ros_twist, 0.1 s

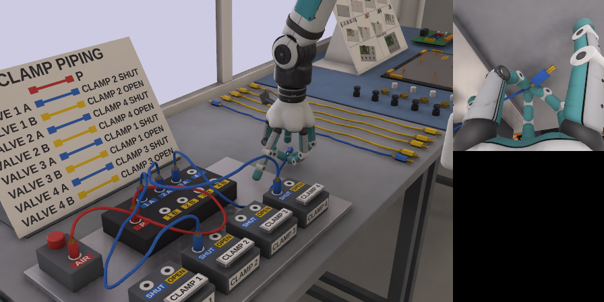R 548 -29 19, 1 0 -100, -96 -28 -1, 3, tips 0 -9 132, 100 -32 139, 5 8 132, -6 8 132, -106 -35 135. Base. Camera -2 843 558, 57 -69 -45, -77 -64 -1

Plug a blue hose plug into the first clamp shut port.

twist: {linear: {x: 0.000, y: 0.000, z: 0.007}, angular: {x: 0.00, y: 0.00, z: 0.00}}
gripper: {position: 0.000}
thumb: {thumb_x: 0.000, thumb_y: 0.000, thumb_z: 0.000}
index: {index_x: -0.023, index_y: 0.006, index_z: 0.011}
middle: {middle_x: 0.000, middle_y: 0.000, middle_z: 0.000}
ring: {ring_x: 0.000, ring_y: 0.000, ring_z: 0.000}
little: {little_x: 0.017, little_y: 0.005, little_z: 0.009}
cmd_vel: {linear: {x: 0.000, y: 0.000}, angular: {z: 0.00}}
